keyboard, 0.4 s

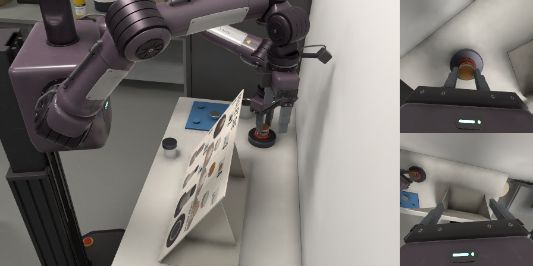R 177 507 748, 0 100 0, 11 0 -99, 110. L 217 769 1056, 0 100 0, -72 0 -69, 38. Base. Camera 830, 0 60 80, 100 0 0

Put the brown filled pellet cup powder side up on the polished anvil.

L> f4 z18
